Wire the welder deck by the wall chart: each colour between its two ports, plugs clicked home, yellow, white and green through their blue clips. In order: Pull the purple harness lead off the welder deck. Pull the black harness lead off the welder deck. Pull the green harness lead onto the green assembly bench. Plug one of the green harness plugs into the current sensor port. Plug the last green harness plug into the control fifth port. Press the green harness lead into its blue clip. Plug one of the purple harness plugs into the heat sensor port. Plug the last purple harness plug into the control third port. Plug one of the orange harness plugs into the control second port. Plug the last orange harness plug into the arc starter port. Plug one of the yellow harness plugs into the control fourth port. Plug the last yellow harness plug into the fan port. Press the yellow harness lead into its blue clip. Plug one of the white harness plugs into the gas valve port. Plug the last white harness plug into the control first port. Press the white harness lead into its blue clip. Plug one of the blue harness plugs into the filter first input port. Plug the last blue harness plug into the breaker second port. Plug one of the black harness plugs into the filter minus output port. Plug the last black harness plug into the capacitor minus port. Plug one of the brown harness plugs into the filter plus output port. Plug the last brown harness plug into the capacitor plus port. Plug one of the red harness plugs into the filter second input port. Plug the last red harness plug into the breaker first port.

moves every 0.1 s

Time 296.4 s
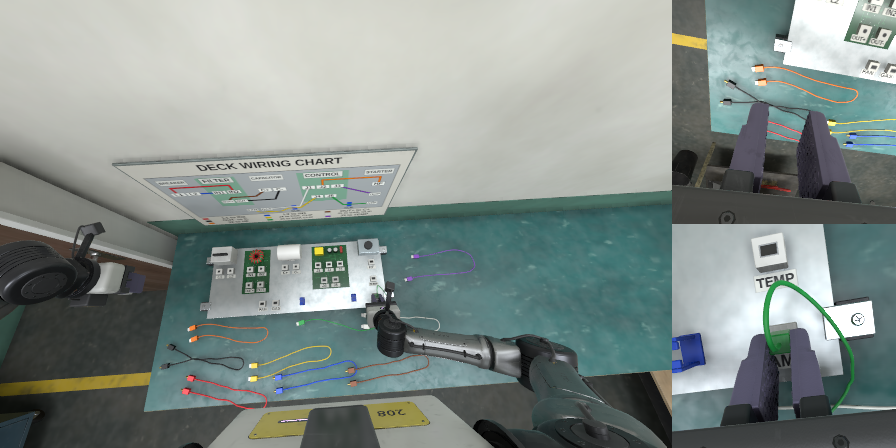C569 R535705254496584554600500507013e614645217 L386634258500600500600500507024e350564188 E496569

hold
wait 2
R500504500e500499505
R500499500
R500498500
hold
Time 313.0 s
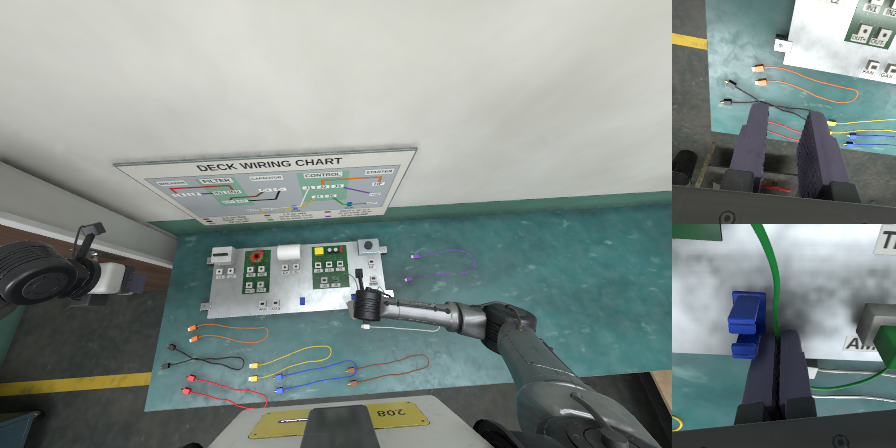C569 R522710248500600500595500531002e601648235 L386634258500600500600500507024e351565188 E496569

R500478501500512500500e503499500
R501475503500521500500e503500497
R501478504500529500500
R500484504500534500500
R500490504500535500500
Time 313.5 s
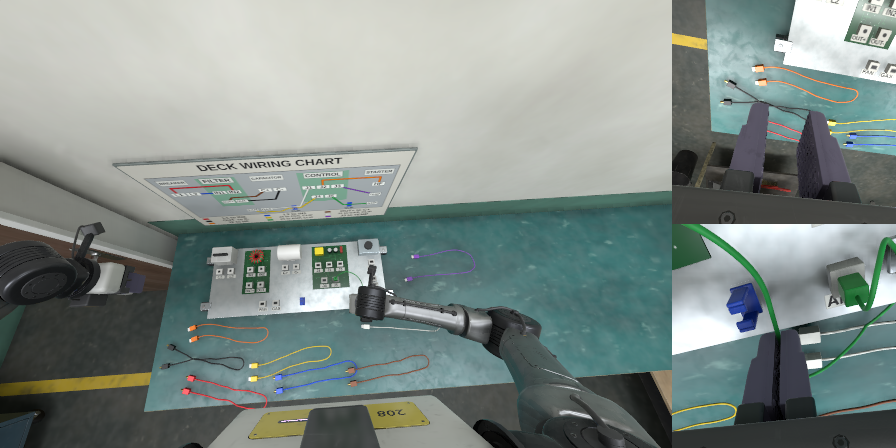C569 R522699250500600500600500491002e602649231 L386634258500600500600500507024e351564188 E496569

R500494505500535500500
R501497506500535500500e494507483
R501498505500535500500e493507483
R501499505500535500500e492508482
R501501505500536500500e490509480
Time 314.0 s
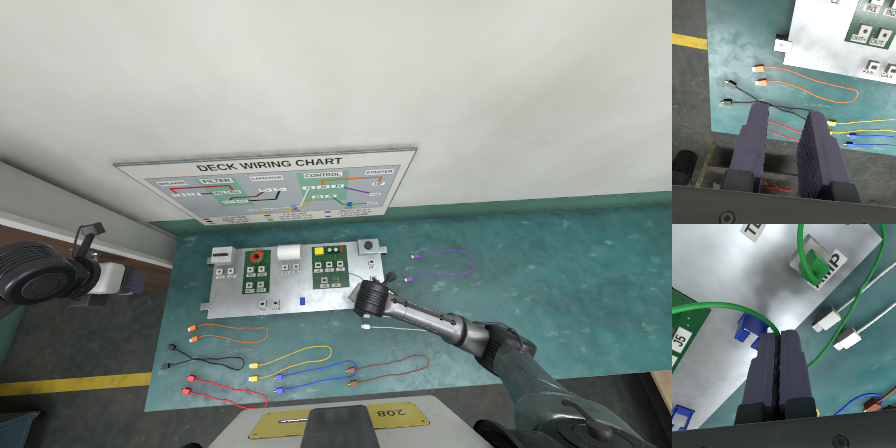C569 R523697252500600500579500439002e598653222 L386634258500600500600500507024e351565188 E496569

R501503506500535500500e488508480
R501504506500535500500e487508480
R501505506500533500500e487507481
R501507505501530499500e487506483
R501507505501524499500
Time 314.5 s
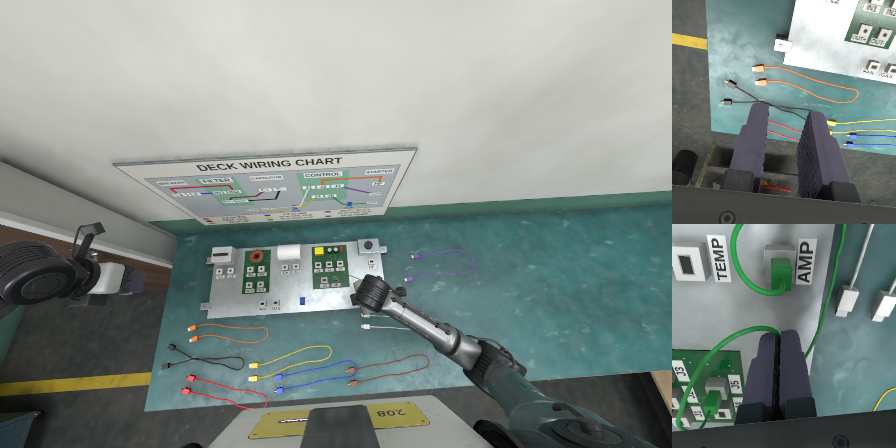C569 R523698255500600499529499404002e592657212 L386634258500600500600500507024e351564188 E496569

R500507504500518500500
R500504502500510500500
hold
R500500500
hold
R500499500
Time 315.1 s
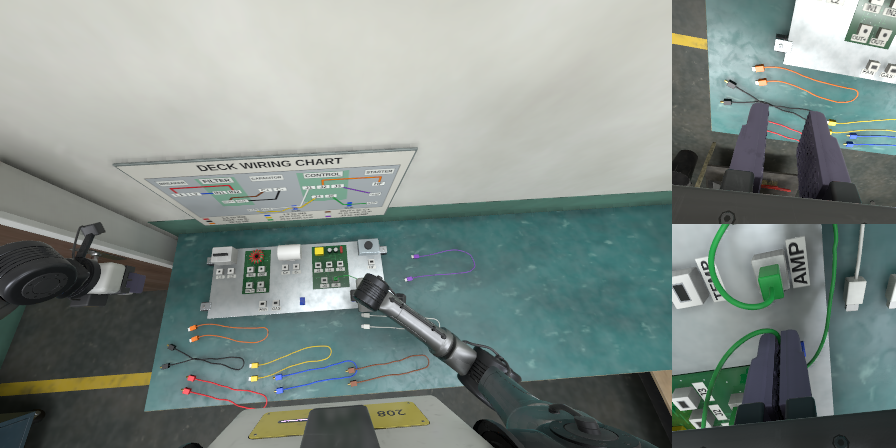C569 R523701256500600500507500400002e590658209 L386634258500600500600500507024e351565188 E496569

R502494499500497500500
R504489498500493500500
R507483498500489500500
R509479497500486500500
R510477496500484500500
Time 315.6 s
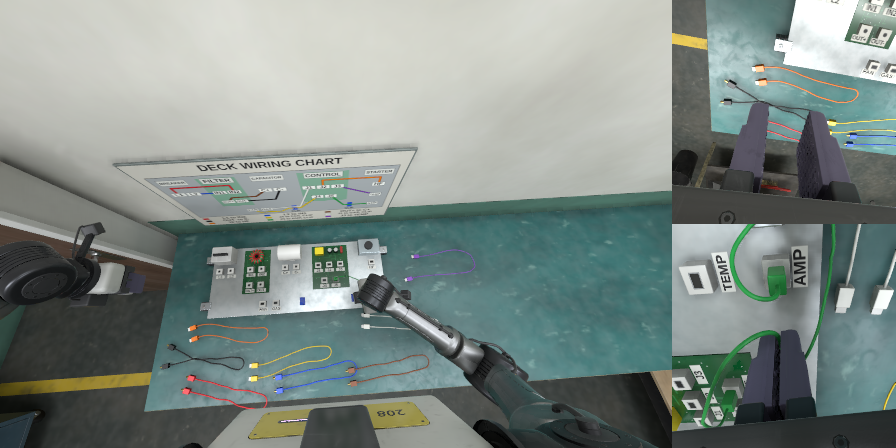C569 R526694255500600500521500402002e594656211 L386634258500600500600500507024e351565188 E496569

R510477495500484500500e518492512
R508481496500487500500
R506486497500490500500
R503493498499494500500
hold
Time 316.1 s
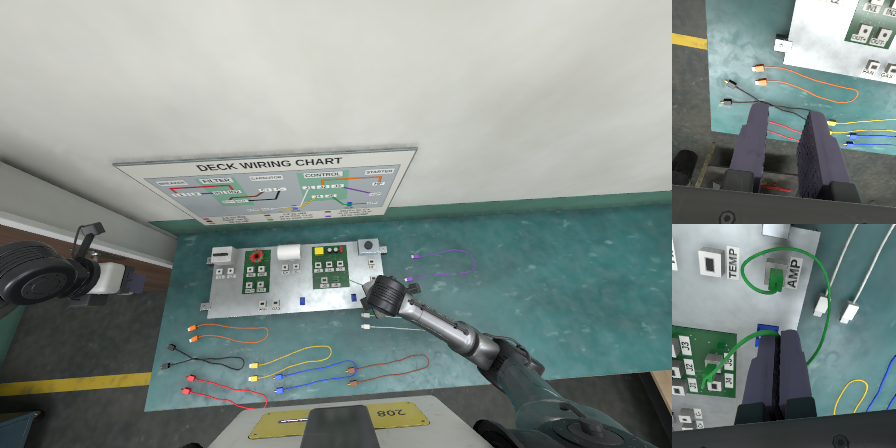C569 R529686253500600500541500409002e600653215 L386634258500600500600500507024e351564188 E496569

hold
hold
R497505501500505500500
R493510503500511500500
R490517504500515500500
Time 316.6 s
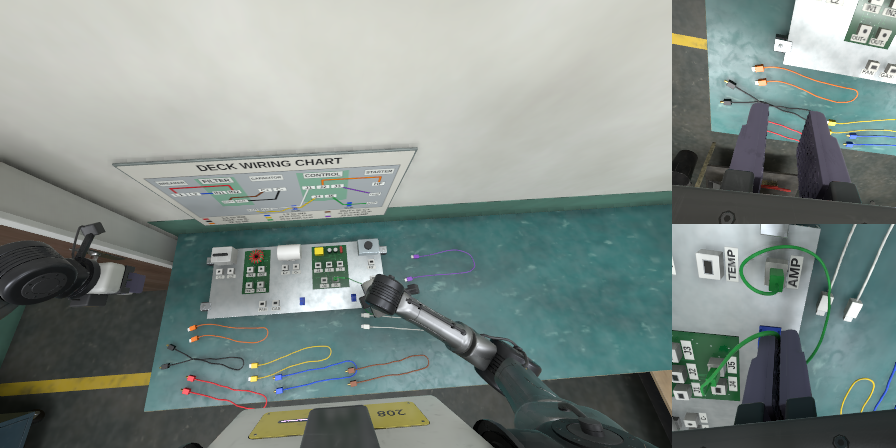C569 R528688254500600499535500406002e598654214 L386634258500600500600500507024e351565188 E496569

R489521505501517500500
R490524504501516500500
R491523503500514500500
R495519503500510500500e491503496
R497514502500506500500
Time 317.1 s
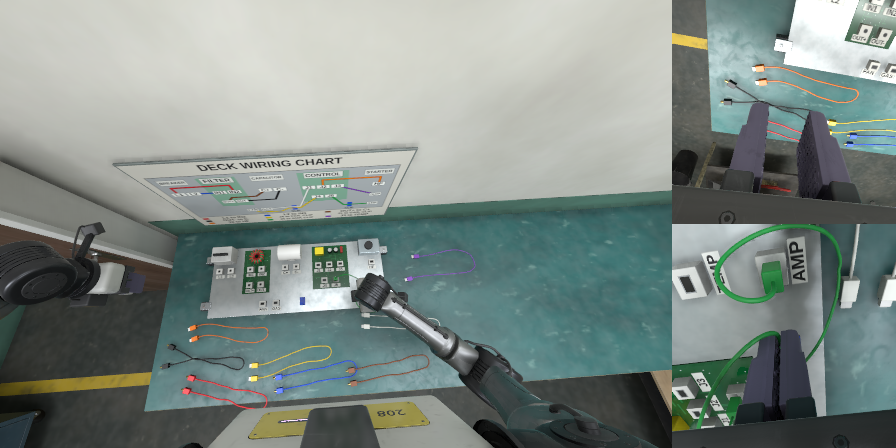C569 R523699256500600500509500400002e590658209 L386634258500600500600500507024e351564188 E496569

R499508501
R499503500500501500500
hold
hold
R500503500500503500500
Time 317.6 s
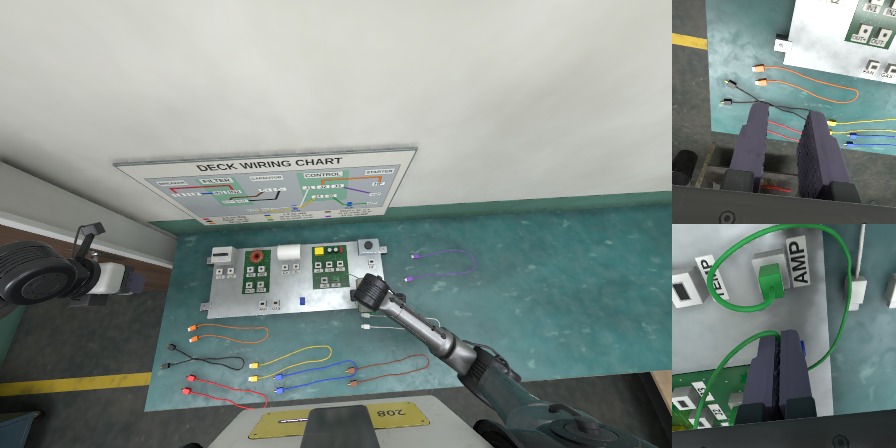C569 R523701256500600500507500400002e590658209 L386634258500600500600500507024e351565188 E496569

R500506501500505500500
R500509501500505500500
R500510501501503500500
R500510501501502500500
R500510501
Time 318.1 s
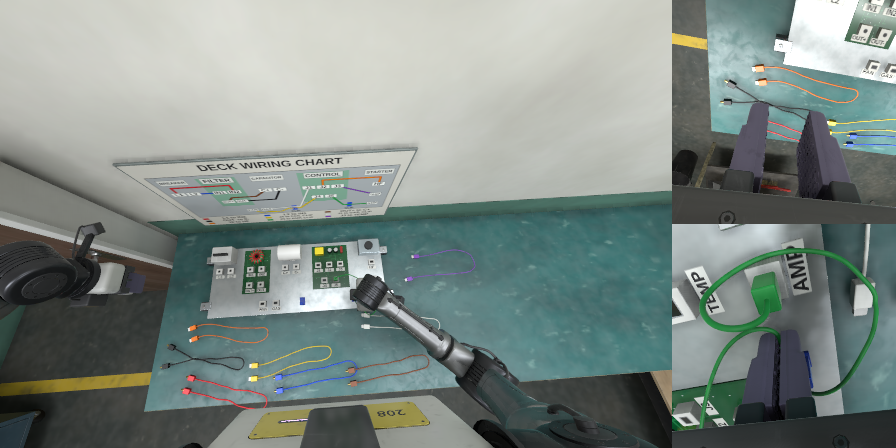C569 R523705257500600501500501400002e588658207 L386634258500600500600500507024e351565188 E496569

R500510501
R500509501
R500506501
hold
hold
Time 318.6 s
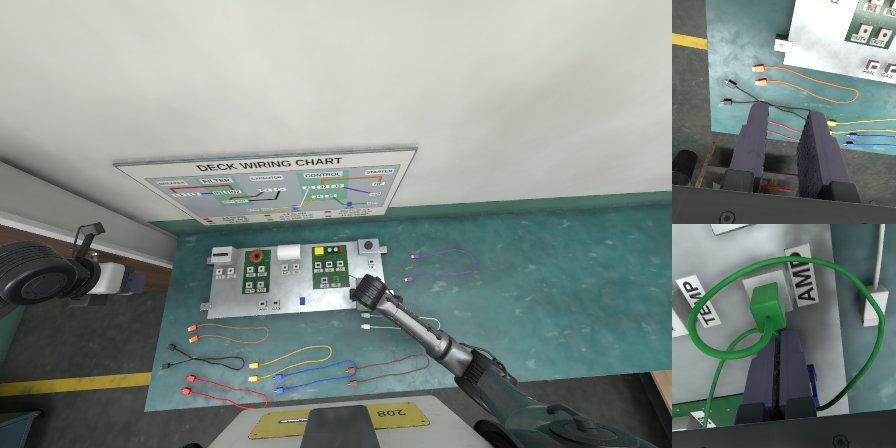C569 R523709257500600501500501400002e588659207 L386634258500600500600500507024e351565188 E496569

R500496499
R500492499
R500488498
R500486498e504499503
R500485498499498500500
